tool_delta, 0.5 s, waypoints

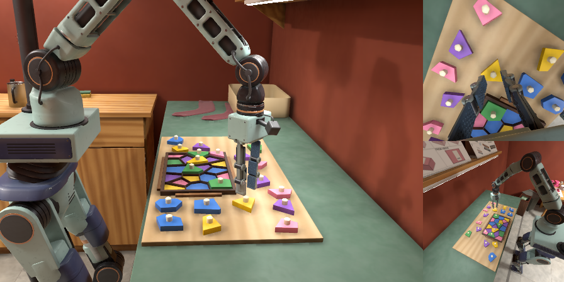R 95 399 842, 1 100 0, -66 0 -75, 34. Base. Camera 477, 1 32 95, 100 -2 0

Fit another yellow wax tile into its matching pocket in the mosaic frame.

R499499523500500500500 B500500500
